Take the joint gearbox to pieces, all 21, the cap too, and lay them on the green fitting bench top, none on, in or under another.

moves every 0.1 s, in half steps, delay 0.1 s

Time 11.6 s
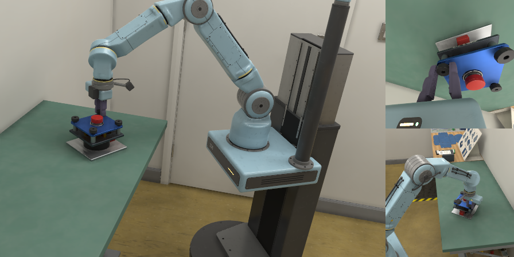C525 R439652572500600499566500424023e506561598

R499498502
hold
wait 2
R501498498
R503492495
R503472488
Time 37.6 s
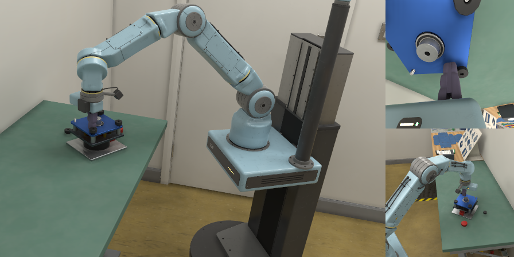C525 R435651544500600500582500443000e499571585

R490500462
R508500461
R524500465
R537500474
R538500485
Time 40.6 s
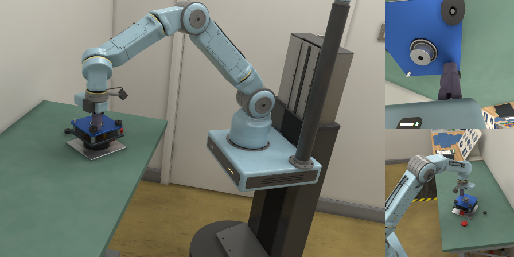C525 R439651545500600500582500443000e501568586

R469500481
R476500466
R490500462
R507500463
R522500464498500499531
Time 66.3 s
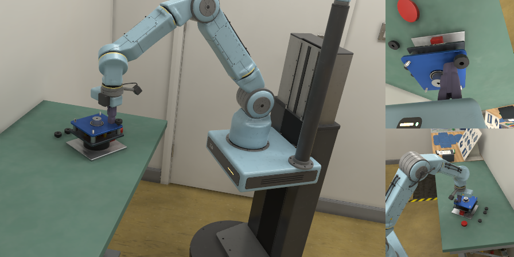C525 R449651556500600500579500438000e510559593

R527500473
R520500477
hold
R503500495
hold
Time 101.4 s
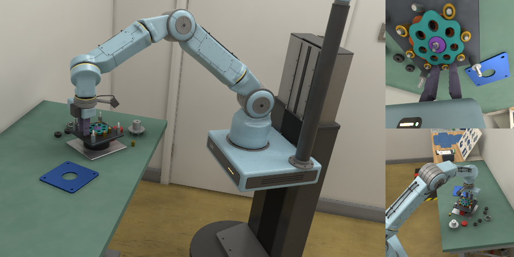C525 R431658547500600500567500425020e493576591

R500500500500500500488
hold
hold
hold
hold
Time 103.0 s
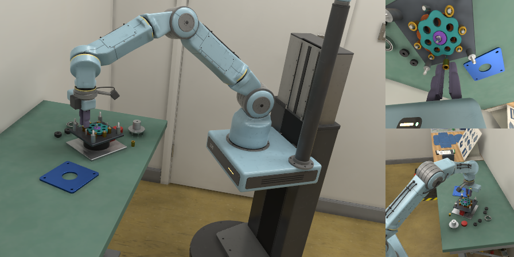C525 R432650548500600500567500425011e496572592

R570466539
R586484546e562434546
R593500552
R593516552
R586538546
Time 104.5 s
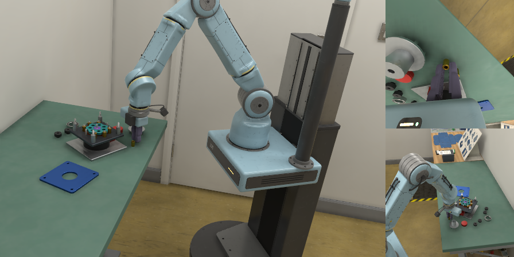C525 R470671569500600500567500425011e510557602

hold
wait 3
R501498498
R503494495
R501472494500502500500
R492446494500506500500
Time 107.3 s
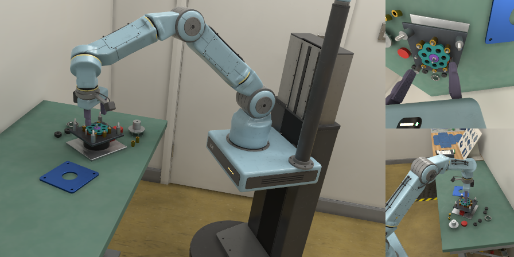C525 R434651548503600508461509408072e498573582

R500532500
R501516503
R503508504497500501500
R503504504491500505500
R501502503486500506500
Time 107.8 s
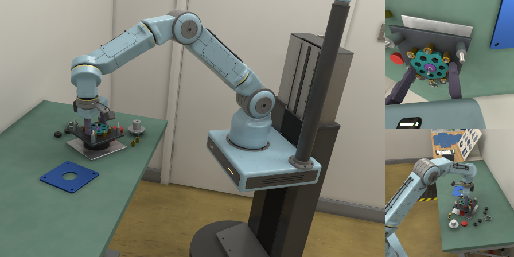C525 R434657548503600506461507408072e498573583

R499500502488500506500
hold
R501502498
hold
R500500500500500500493
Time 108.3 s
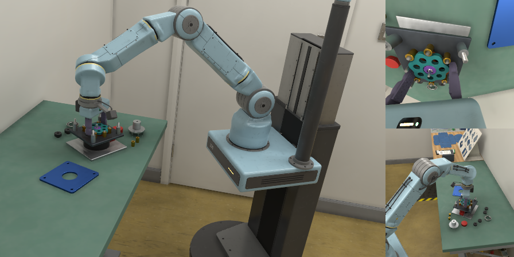C525 R434657548500600500461499408072e498572586

hold
hold
hold
hold
R500500500500500500494
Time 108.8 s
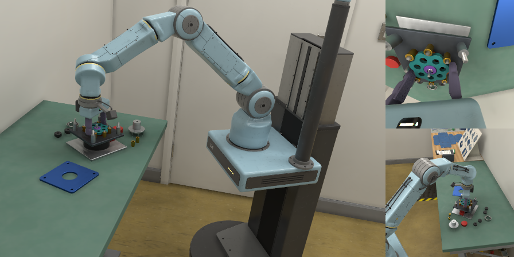C525 R434657548500600500461499408069e498572586

R500494500
R500484500
R500474500
R500470500
R500476500
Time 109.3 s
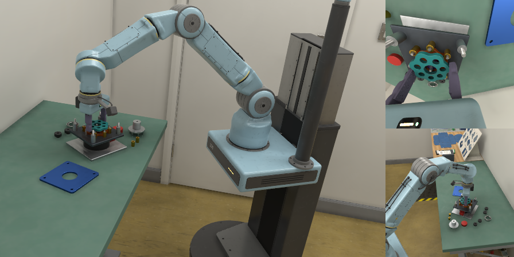C525 R434653548500600499461499408069e500570586

R500488500
hold
hold
R504484520
R508468544
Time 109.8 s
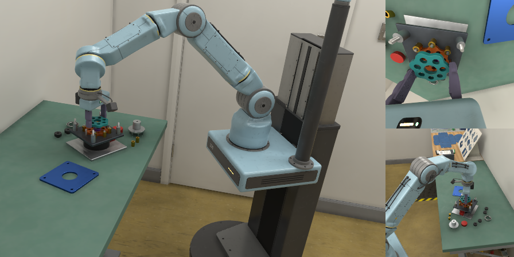C525 R435650550500600500461500408069e501568587

R513468573
R517482588
R516494599501500498500
R517504602
R517520597
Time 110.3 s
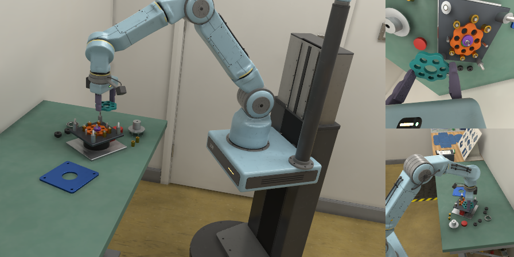C525 R438646573500600500461500408069e507560600

R519530594
R517546588e500498547
R513560578
R511576561
R508580539
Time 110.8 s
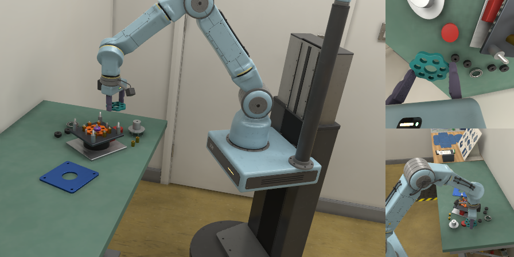C525 R442660595500600499461500408069e506560611

R504570520
R501550507
R499530502
R500516500
hold
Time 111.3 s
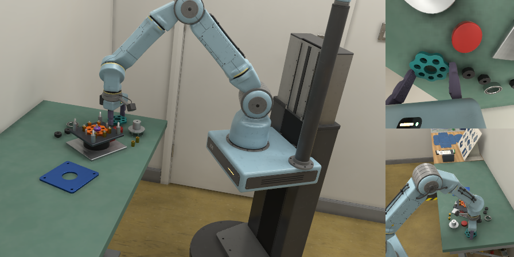C525 R443672598500600500461500408069e500565611

R500500500500500500510
R500500500
hold
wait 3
R500498500
R499492497
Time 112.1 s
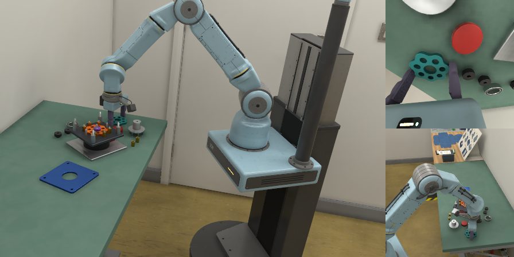C525 R443673598500600500461500408072e500565611

R499468497
R499440493500498500500
R498418477
R494412457500496500460
R492424434500494500460
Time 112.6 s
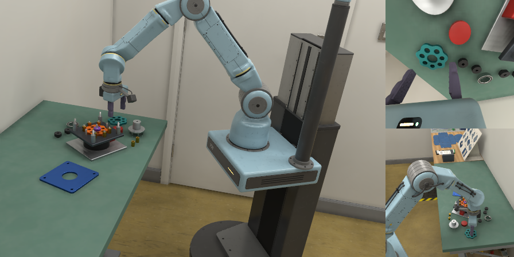C525 R442658594500600500462500408072e507559609

R489440417500492500463
R487460403500492500500
R486476396500494500500
R485492393500494500500
R488502396500494500500
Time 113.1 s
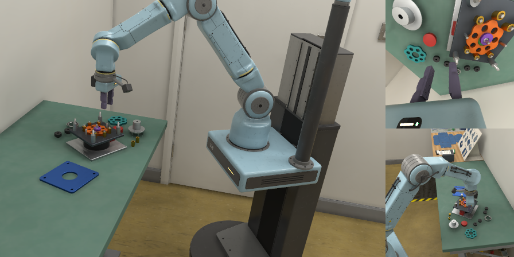C525 R439646570500600500468500405031e507561597

R490510415e476528462
R491514436
R494512466
hold
hold
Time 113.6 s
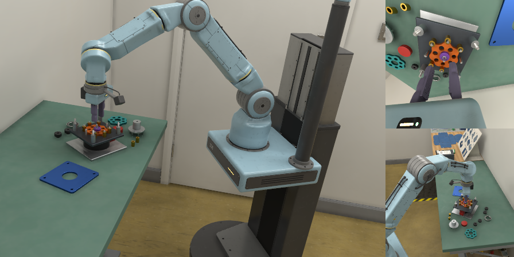C525 R437648553500600500470500405031e503566590

hold
R499514502
R499530502
R499536502
R500532500
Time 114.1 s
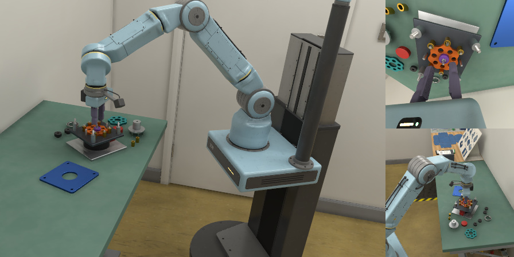C525 R437653553500600500470500405031e501567590

R500524500
R500518500
R501508503
R500502504
R501500503
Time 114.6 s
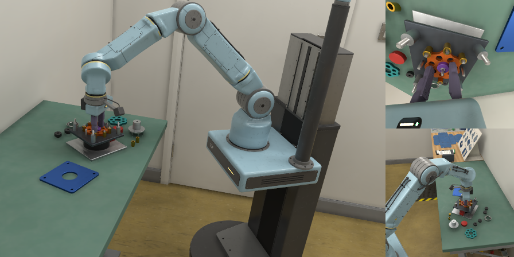C525 R437657554500600500470500405031e500568590

hold
hold
R500500500500498500486
hold
hold
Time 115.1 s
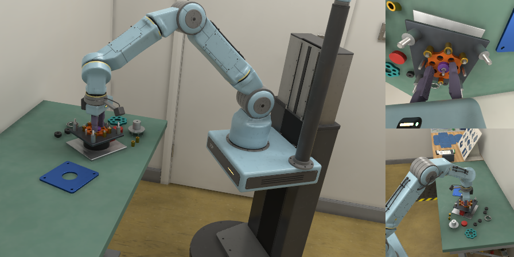C525 R438657554500600500470500404029e500568590

hold
hold
hold
R500498500500500500494
R500490500
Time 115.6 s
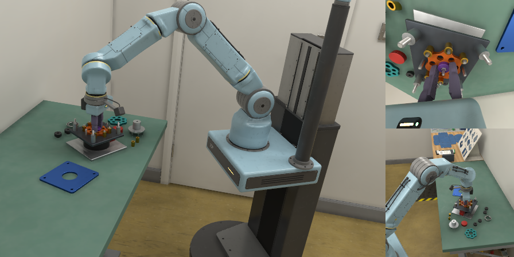C525 R438657554500600500470500404021e500568590

R500480500
R500472500
R500470500
R500480500
hold
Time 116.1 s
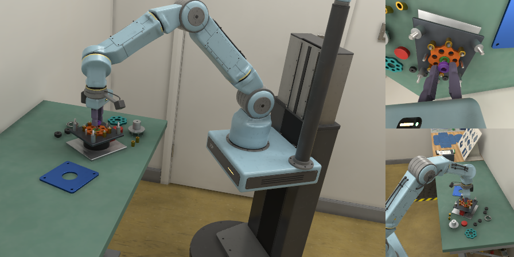C525 R438651554500600500470500404021e502566590

hold
R523482493
R552466485
R580468477
R594488472
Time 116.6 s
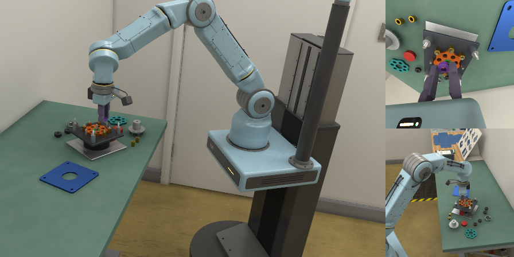C525 R448646551499600500470500404021e510560590

R589528472
R573566478
R547592485
R524596492
R510582498
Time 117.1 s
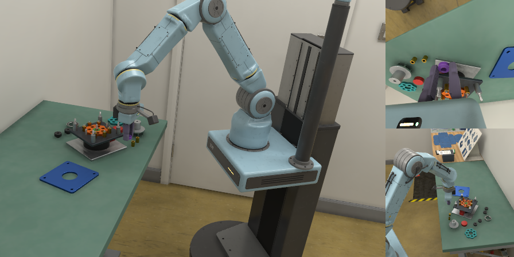C525 R464663546500600500470500405021e512559585

R504560500
R503534499
R498516499
hold
R499502502500500500510
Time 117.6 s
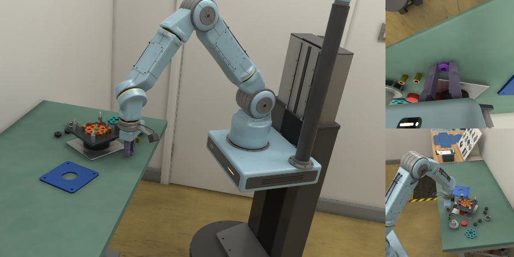C525 R465672546500600500470500404021e509563583

R500500500500500500509
hold
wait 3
R499498497
R498494495
R500476496
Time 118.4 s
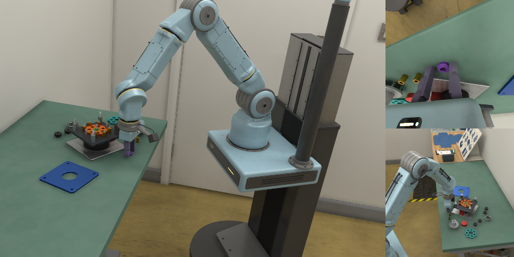C525 R465672546500600500470500404030e509563582

R498452499e515480519
R494430504500502500500
R487418509500502500488
R478416514
R464426523
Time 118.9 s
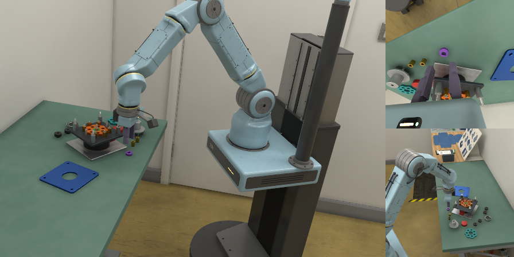C525 R463656546500600500470500405028e515556588

R447450532
R438472536
R444498533
R460512523500502500500
R479512512
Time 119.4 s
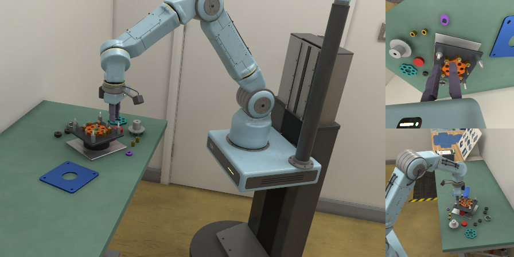C525 R449647554500600500470500405018e510559592

hold
R500500500
hold
R500504500
R500516500
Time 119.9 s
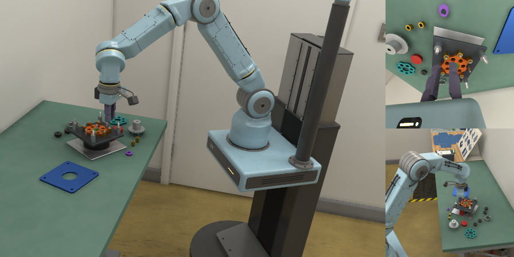C525 R447648555500600500469500405018e510559592

R500530500
R500536500
R500532500
R500524500
R500516500
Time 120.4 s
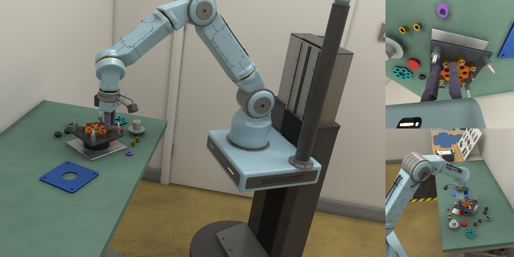C525 R447656555500600500469500405018e507562591

R502508501
R503504504
hold
hold
R500500500500500500490
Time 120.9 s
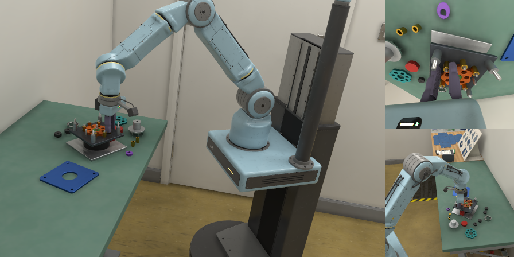C525 R448657556500600500469500405018e506562591

hold
hold
hold
R500498500
R500488500500500500497
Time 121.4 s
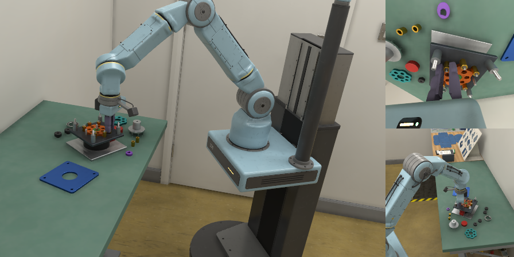C525 R448657556500600500469500405011e506562591

R500476500500500500497
R500468500500500500497
R500470500500500500497
R500482500500500500497
R500492500500500500497
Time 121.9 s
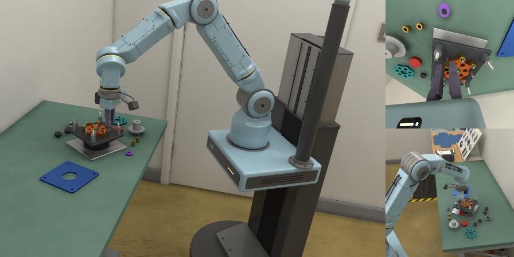C525 R448651556500600500469500405011e509560592

R500500500500500500497
R500500500500500500497
R501498498500500500497
R507482490500500500504
R515470478
R532490458
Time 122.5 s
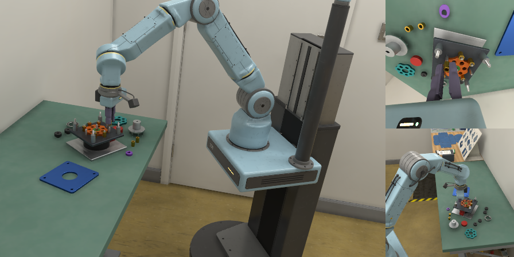C525 R449648554500600500469500405011e511558591

R542524440
R544548437
R541560444
R533570454e484524470
R526572464
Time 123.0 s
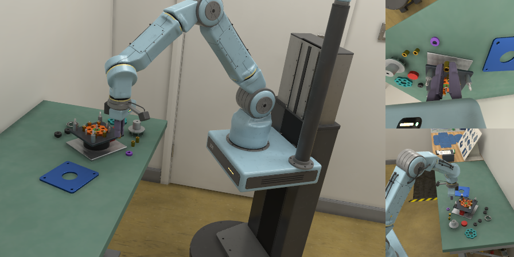C525 R459658540500600500469500405011e511562582

R516562481
R506544492
R500526500
R500514500
hold
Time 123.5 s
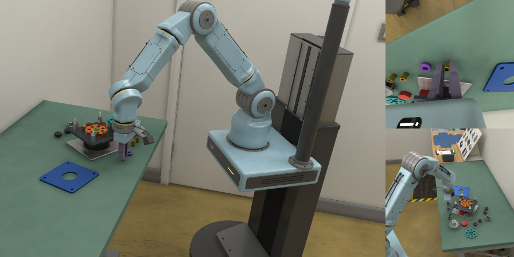C525 R462670536500600500469500405011e507566578

R500500500500500500510
R500500500500500500509
hold
hold
hold
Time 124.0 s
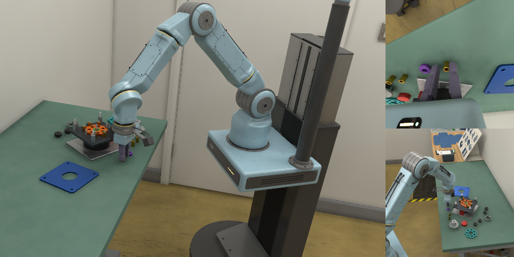C525 R462671536500600500469500405020e507566578

hold
R499498497
R498492495
R496472498
R492448503
R476432517
R461428530
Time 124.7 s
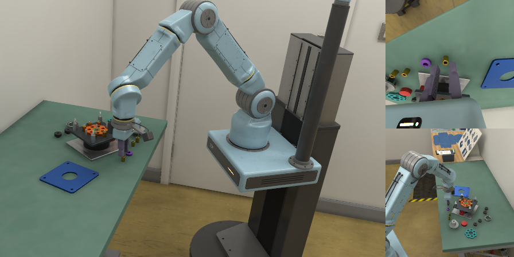C525 R461662536500600500469500405020e510563581

R446434543
R441446545
R444466542
R456484532
R476494517
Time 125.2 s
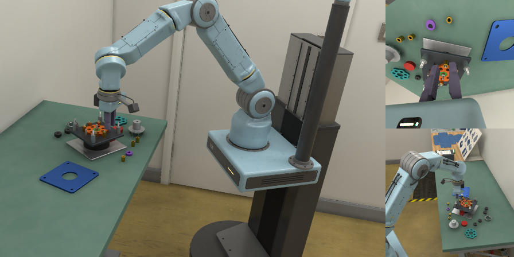C525 R447648547500600500469500405020e507562588

R493498505
hold
hold
R501516498
R502530496
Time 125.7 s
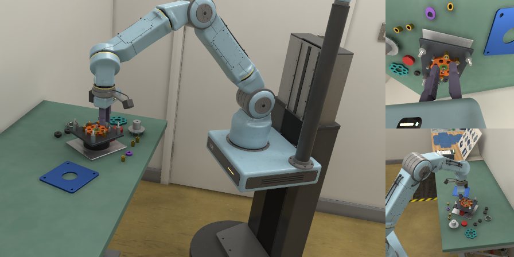C525 R445648548500600500469500405020e507563588

R501536498
R500532500
R500524500
R500516500
R501510503
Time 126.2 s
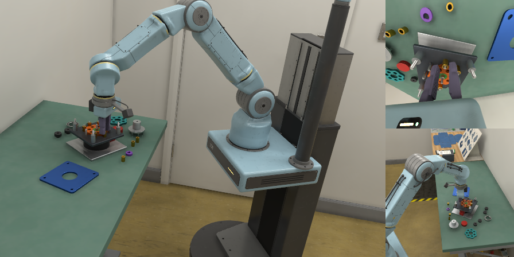C525 R445656548500600500469500405020e504565587

R502506505
hold
hold
R498498499500500500488
hold
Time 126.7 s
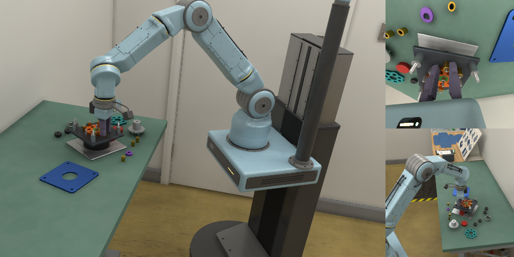C525 R445657548500600500469500405020e504565587

R500500500
hold
hold
R501490498
R501478498
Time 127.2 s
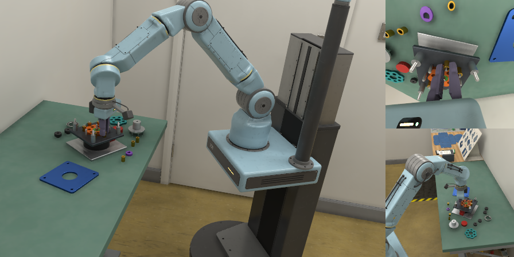C525 R445657549500600500469500405011e504565587

R501468498
R500466500
R500478500
hold
hold
